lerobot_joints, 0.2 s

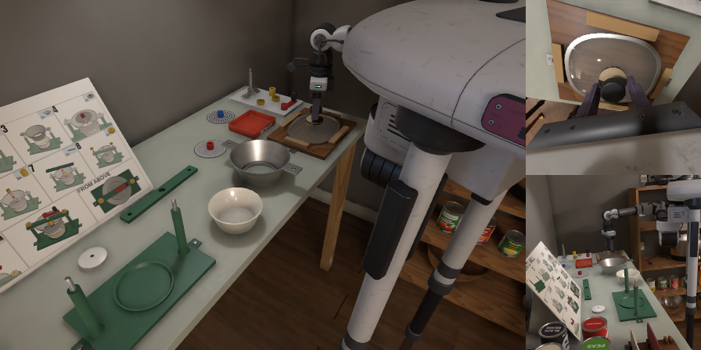R joints 82 111 -84 115 -69 86 166, 642 -156 876, 0 0 -100, 73 -68 0, 47. Torso joints 497. Base. Camera -64 517 1360, 66 -44 -61, -56 -83 1
{"j1.pos": 81.7, "j2.pos": 111.1, "j3.pos": -84.3, "j4.pos": 114.8, "j5.pos": -68.8, "j6.pos": 86.2, "j7.pos": 166.4, "grip.pos": 43, "t1.pos": 497.2, "forward.pos": 0.0, "left.pos": 0.0, "turn_left.pos": 0.0}

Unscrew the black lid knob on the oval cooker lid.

{"j1.pos": 81.7, "j2.pos": 111.1, "j3.pos": -84.2, "j4.pos": 114.8, "j5.pos": -68.8, "j6.pos": 86.2, "j7.pos": 166.3, "grip.pos": 26, "t1.pos": 497.2, "forward.pos": -0.1, "left.pos": -0.1, "turn_left.pos": 0.0}
